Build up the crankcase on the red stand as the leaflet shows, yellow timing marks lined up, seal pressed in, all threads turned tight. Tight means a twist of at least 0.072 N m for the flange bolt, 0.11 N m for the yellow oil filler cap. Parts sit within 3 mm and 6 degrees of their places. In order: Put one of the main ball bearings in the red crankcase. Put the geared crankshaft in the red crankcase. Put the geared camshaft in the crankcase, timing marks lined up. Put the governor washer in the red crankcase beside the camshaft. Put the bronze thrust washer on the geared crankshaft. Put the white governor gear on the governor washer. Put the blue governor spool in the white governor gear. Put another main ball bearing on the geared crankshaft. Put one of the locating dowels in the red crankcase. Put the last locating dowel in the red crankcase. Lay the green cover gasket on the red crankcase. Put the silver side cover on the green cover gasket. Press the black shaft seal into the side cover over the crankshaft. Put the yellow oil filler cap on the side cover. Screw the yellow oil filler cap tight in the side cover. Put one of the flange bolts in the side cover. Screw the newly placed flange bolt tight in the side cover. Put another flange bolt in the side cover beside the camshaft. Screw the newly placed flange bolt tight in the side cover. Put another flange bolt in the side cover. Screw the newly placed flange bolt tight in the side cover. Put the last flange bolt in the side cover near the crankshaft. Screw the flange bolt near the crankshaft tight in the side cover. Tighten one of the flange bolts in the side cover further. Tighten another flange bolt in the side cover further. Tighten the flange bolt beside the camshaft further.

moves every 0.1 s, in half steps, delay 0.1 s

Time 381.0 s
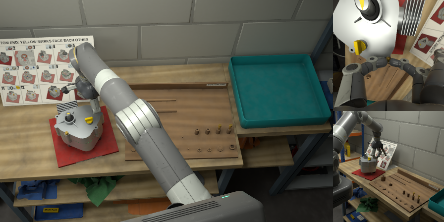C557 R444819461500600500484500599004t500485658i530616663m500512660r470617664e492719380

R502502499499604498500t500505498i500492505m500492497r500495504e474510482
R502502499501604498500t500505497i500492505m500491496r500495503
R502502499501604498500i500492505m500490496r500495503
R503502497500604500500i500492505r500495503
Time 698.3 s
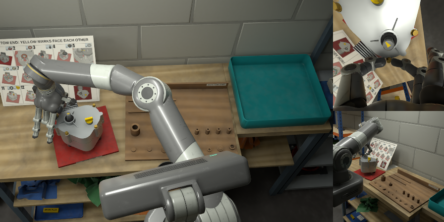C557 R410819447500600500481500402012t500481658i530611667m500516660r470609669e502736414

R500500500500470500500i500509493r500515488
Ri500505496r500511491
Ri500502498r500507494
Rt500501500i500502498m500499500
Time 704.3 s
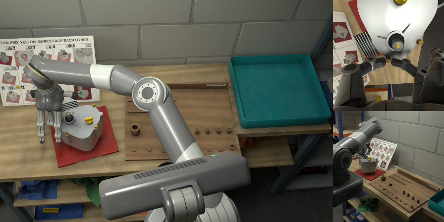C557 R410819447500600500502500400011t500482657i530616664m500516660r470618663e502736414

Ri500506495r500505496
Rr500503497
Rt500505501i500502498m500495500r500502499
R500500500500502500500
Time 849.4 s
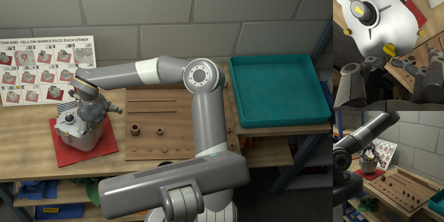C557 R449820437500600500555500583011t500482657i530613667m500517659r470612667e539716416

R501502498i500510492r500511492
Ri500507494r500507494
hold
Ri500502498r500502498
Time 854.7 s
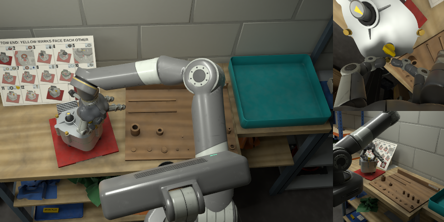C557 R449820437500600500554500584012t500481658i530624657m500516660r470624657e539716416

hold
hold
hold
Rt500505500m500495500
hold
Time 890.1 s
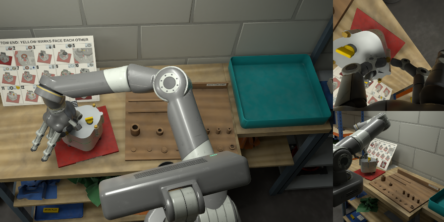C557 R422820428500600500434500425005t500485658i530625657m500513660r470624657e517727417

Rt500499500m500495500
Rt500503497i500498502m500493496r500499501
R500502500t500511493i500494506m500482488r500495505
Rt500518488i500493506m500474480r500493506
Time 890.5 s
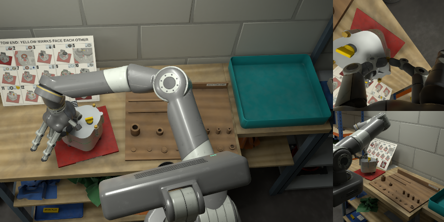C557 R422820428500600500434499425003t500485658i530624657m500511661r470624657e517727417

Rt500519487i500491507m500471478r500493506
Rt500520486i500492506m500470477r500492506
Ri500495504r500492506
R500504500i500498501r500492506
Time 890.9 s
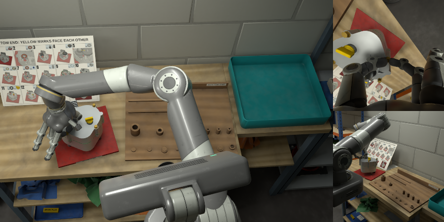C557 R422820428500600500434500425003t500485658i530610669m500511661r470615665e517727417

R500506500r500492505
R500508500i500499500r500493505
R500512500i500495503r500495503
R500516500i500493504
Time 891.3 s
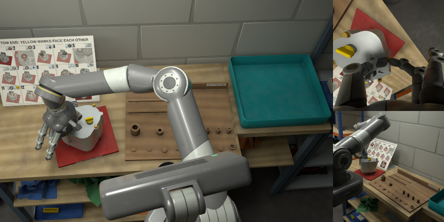C557 R422820428500600500434500425003t500485658i530608670m500512661r470606671e517727417

R500518500t500520487r500500499
Ri500496502r500499500
R500520500i500496502r500496502
Rr500494503
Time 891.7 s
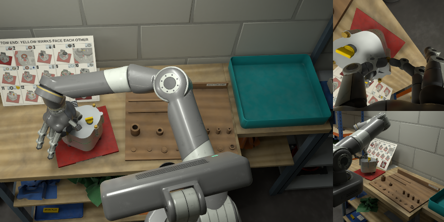C557 R422820428499600500434500425003t500485658i530600674m500512661r470603673e517727417

hold
Ri500498501r500496502
Rr500496501
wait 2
R500520500498510499500
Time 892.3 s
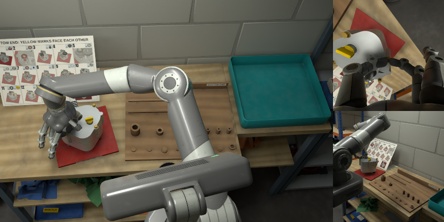C557 R422820428499600500434500425004t500485658i530598675m500512661r470595676e517727417

R500520500498524499500
R500518500501530498500e499512504
R500518500501530498500
R500518500498530499500
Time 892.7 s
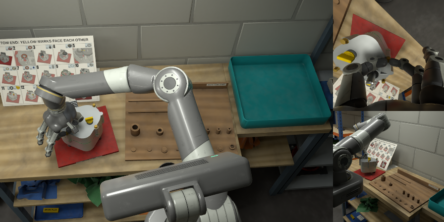C557 R422820428499600500420500440003t500485658i530598675m500512661r470595676e517728417

R500518500498532499500
R500518500498532499500
R500518500498532499500
R500518500500534500500
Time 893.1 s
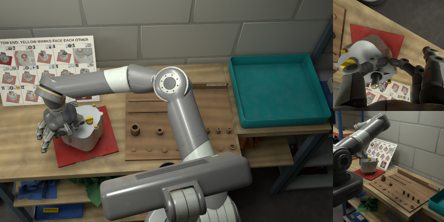C557 R422820428499600500409499460004t500485658i530598675m500513661r470595676e517727417

R500518500501534498500e499512504
R500518500499532498500
R500518500498532499500
R500518500498534499500
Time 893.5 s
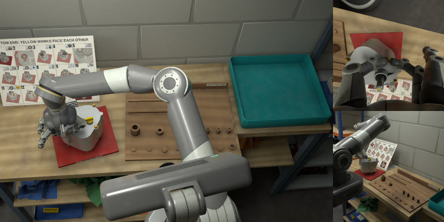C557 R422820428499600500402499482005t500485658i530598675m500513661r470595676e517728417

R500516500498534499500
R500516500500532500500
R501516498500530500500
R499516498501518498500
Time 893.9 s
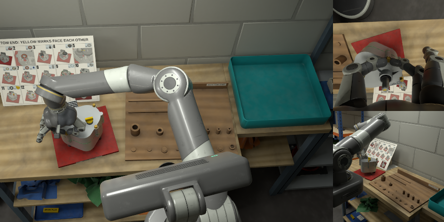C557 R422820428499600500400499506005t500485658i530598675m500513661r470595676e517727417

R498516499499506498500
R500516500498502499500
hold
Rt500515491i500499500m500475484
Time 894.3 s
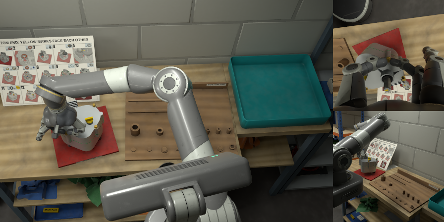C557 R422820428499600500400499508005t500485658i530598675m500513661r470595676e517727417

R498510499500498500500t500505497m500490495
R498502499500496500500t500499500i500501500m500500501
R500498500500494500500t500498500i500501500m500502500
R501496498500494500500t500497500m500504500e501502502
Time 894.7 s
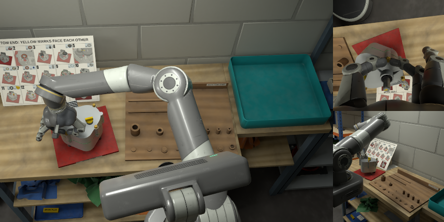C557 R422820428499600500400499505006t500484658i530598675m500513661r470595676e517727417

R501496498500496500500t500496500m500504500e499502502
R500496500t500498500i500509495m500503500r500510495e498502501
Ri500515491m500501499r500520489
Ri500520487
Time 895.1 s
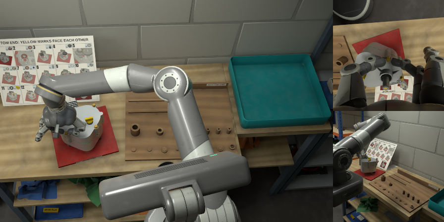C557 R421819428499600500400499504013t500481658i530606671m500517661r470604671e518727417

Ri500516488r500514491
Ri500510492r500511492
Ri500505496r500509493
Ri500503497r500506495
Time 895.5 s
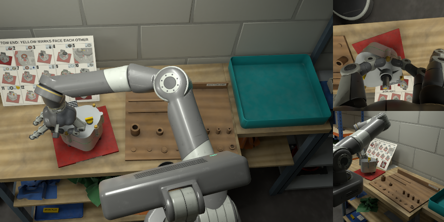C557 R422819428499600500400499504013t500481658i530620662m500517660r470621660e518727417

R500500500500492500500i500505496
R500502500500458500500
R502502499500424500500r500501499
R502502499500408500500i500501499e499504502
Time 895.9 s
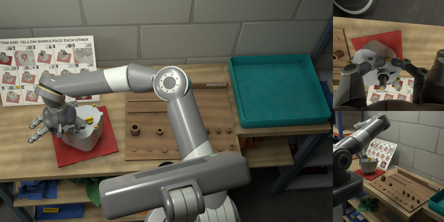C557 R422819428500600500404499473013t500481658i530624658m500517660r470624658e517727417

R500502500500406500500
R500502500500438500500
R500502500500476500500
hold
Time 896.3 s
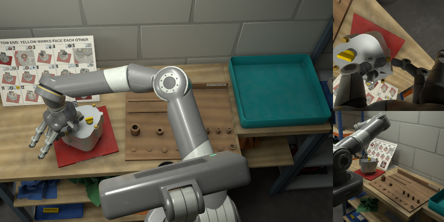C557 R422820428500600499427499432013t500481658i530624657m500517660r470624657e517727417

hold
hold
Rt500505500m500495500
hold
Rt500505500m500495500
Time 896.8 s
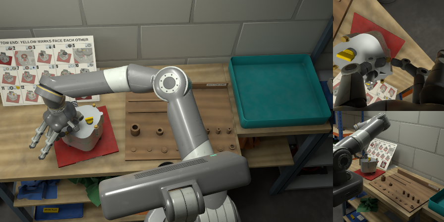C557 R422820428500600499427499432006t500484658i530624657m500513660r470624657e517727417

Rt500504500m500495500
Rt500502498i500499501m500495497r500499501
Ri500496503r500496503
Ri500495504r500495504
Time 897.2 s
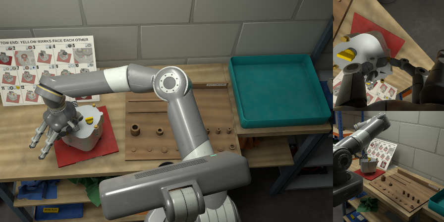C557 R422820428500600499427499432004t500485658i530623659m500512660r470623658e517727417

Ri500496504r500495504
R500502500t500504498i500497503m500494497r500496503
R500504500i500496503m500493497r500496503
R500506500t500505498i500499501r500497503
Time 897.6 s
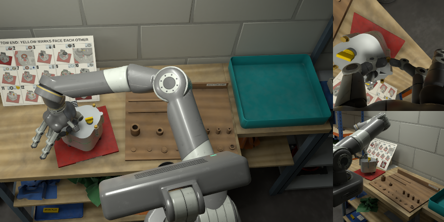C557 R422820428500600499427499432004t500484658i530618663m500512660r470617663e517727417

R500508500t500505497i500499501m500492496r500497502
R500512500
R500514500t500506497i500500499m500490495r500498502
R500516500
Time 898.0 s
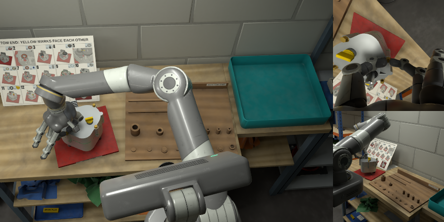C557 R422820428499600500426499432005t500484657i530617664m500512659r470615665e517727417

Rt500507497i500501499m500489495r500497502
R500516500m500488495r500500499
Rt500508497i500503498r500501499
Rt500509496m500487494r500498501
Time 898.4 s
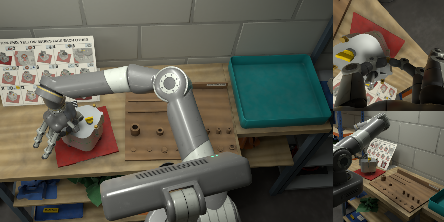C557 R422820428499600500426499432005t500484657i530614666m500512659r470614665e517727417

hold
Rm500485493r500496503
R500516500500504500500t500510495i500499500r500497502
R500516500500516500500e500512506
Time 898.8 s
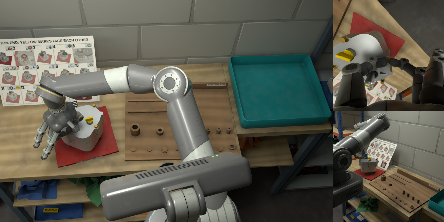C557 R422820428499600500426499433005t500484657i530616665m500512659r470610668e517727417

R500516500499528498500t500511495i500498501m500483491r500498501e498516506
R500516500499530498500i500494504m500482491r500498501e497512503
R500516500500530500500i500492505m500482490r500498501
R500516500500532500500t500512494m500481490r500498501
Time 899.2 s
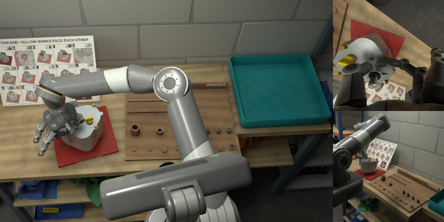C557 R422820428499600500413499451005t500484657i530610668m500512659r470607670e517728418

R500516500498532499500i500495503m500480489r500498501
R500516500498532499500
R500516500501532498500t500513493i500497502m500478488r500498501
R500514500501532498500
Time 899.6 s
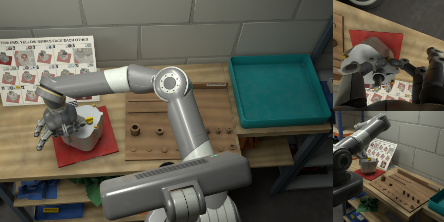C557 R422820428499600500404500472005t500484657i530605671m500513659r470605671e517728417

R500514500498532499500t500515492i500498501m500477486r500498502
R502514501498532499500e503512505
R500514500500532500500i500498501m500476485r500497502e503512505
R500516500500532500500
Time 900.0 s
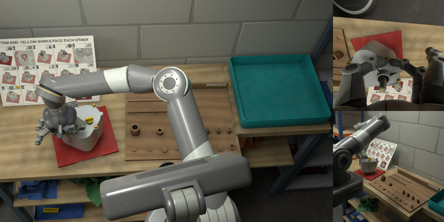C557 R422820428499600500400499496006t500484657i530603672m500513659r470603672e517728417

R500516500498532499500t500516491i500498501m500474484
R500516500498532499500i500497501m500474483r500498501
R502516501501526498500t500517490i500497501m500473483r500497501
R502514501501514498500
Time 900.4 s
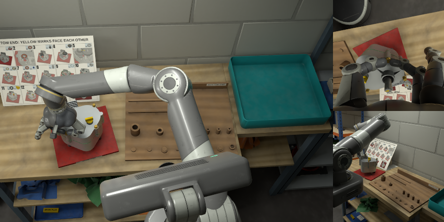C557 R422820428499600500402499518005t500484657i530600674m500513659r470600674e517728417

Rt500518490i500498501m500472482r500498501
hold
Rt500518489i500498501m500471481r500498501
R500512500t500511494i500499501m500481490r500499500
R502506501500498500500t500502499i500501500m500496499r500501500
R502500501500496500500t500499500i500501499m500501500
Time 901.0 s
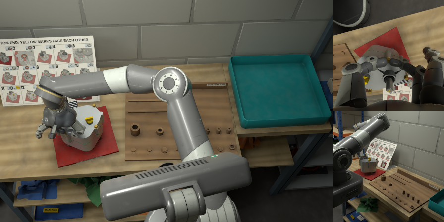C557 R422820428500600500402500519005t500484657i530598675m500513659r470597675e517727417

R502496501500492500500t500497500m500502500
R502494501500492500500m500502500
R500494500m500502500r500499500
Ri500511494m500502500r500511493
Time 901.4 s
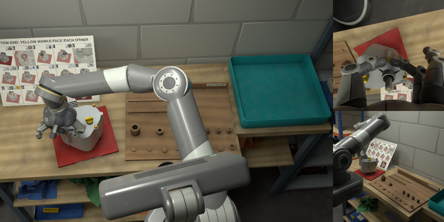C557 R422819428500600500401500514009t500482657i530598674m500514659r470599675e517727417

Ri500514492r500516490
Ri500519489r500516490
Ri500512492r500513490
Ri500510492r500510492
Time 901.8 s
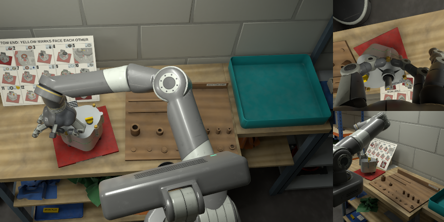C557 R422819428500600500401500515011t500482657i530617664m500516660r470615665e517727417

Ri500505495r500508494
Ri500505496
R500492500
R500472500i500505496m500501501e504492499
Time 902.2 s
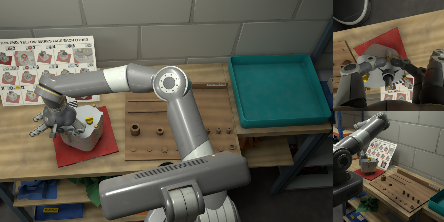C557 R422819428500600500401500515011t500481657i530620662m500516660r470625657e517726417

R503452503500504500500i500504496
R511436513500514500500
R520432526500528500500i500503497
R531446546498548499500i500505496
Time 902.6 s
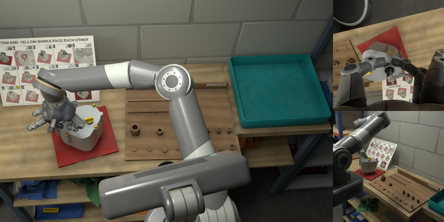C557 R423807430499600500402499522012t500481657i530621660m500517660r470624657e520720415

R543466562498562499500e531490502
R548484569500568500500i500503497e531500508
R547498564498570499500e527502507
R546502566500570500500e523500506
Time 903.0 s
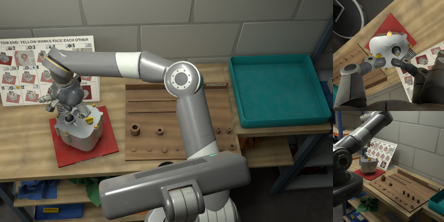C557 R432801444499600500424500565012t500481657i530625657m500517660r470624657e527718416

R545508564501568498500e523508508
R545524564501566498500
R537542554500558500500
R524556533500536500500
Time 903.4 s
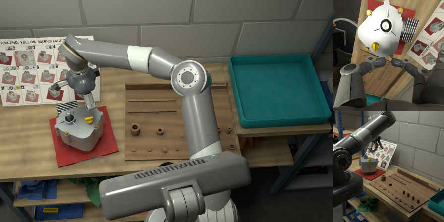C557 R442805458500600500467500594012t500481657i530625656m500517660r470624657e531722418

R512560516500518500500
R503548505e505528514
R502534501
R502516501
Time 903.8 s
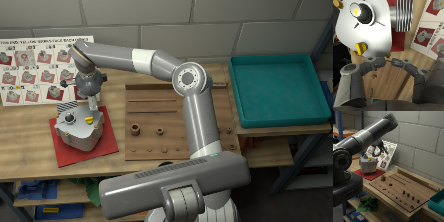C557 R444816461500600499479501598012t500481657i530625656m500517660r470624657e532727421

hold
hold
hold
hold
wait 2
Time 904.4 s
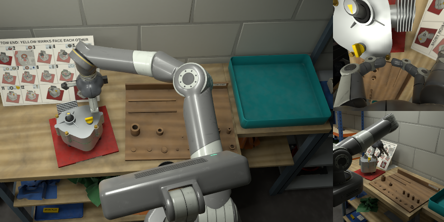C557 R445818461500600499479501598012t500481657i530625656m500517660r470624657e532727421

R499506498502460501500
R497514497502422499500
R496512499501440498500e495512503
R498506499e499508502
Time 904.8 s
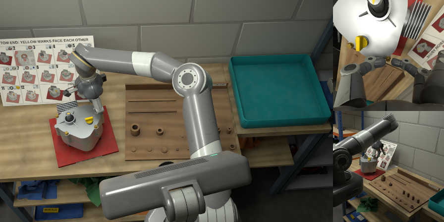C557 R444820461500600500444500583012t500481657i530625656m500517660r470624657e531728421

R502502501500498500500e502502501
hold
R500500500
hold
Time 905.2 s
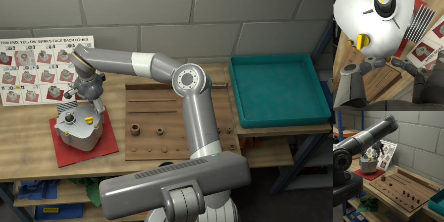C557 R444820461500600500443500582012t500481657i530625656m500517660r470624657e532729421

Rt500503501m500496500
Rt500505501m500495500
Rm500494499
Rt500499500m500494500
Rt500502498i500499501m500496498
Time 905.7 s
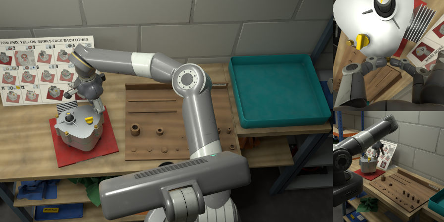C557 R444820461500600500443500582005t500484659i530625656m500512660r470624657e532729421

Rt500503497i500496503m500495497r500498501
Rt500505498i500495504r500497502
Rt500504498i500495504r500497502
Ri500497503r500496503
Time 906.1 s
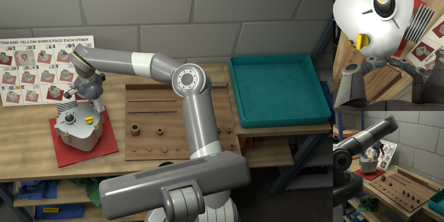C557 R444820461500600500443500582004t500484658i530620660m500512660r470621660e532729421

R500502500
R500504500
R500508500
R500510500
R500512500t500504498i500498501m500493497r500498502
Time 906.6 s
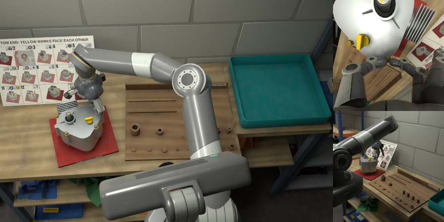C557 R444820461500600500443500582005t500484657i530619662m500512660r470618662e532729421

R499516502
Rt500505499i500497502m500492497r500497502
R500516500
Rt500506498i500498502m500491496r500498502
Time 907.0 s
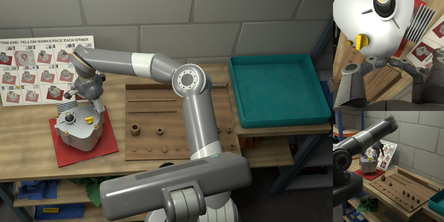C557 R444820461500600500443500582005t500484657i530615664m500512659r470615664e531729421

hold
Rt500507498i500498502m500489496r500498502
hold
R500516500500502500500t500508497i500499500m500488495
